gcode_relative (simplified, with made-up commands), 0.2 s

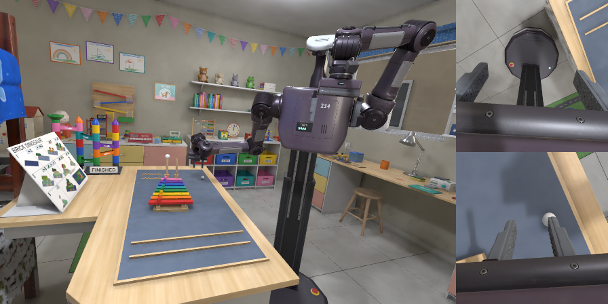R -115 -601 104, -48 -14 -86, -27 96 0, 40. L 374 26 472, 0 0 -100, 0 -100 0, 110. Base. Camera 1135 -108 484, -95 -24 -20, -26 96 10

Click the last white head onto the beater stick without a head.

T1 G91 G1 X-13.3 Y17.0 Z-24.3 A-0.1 B0.1 C-9.7 S40.2
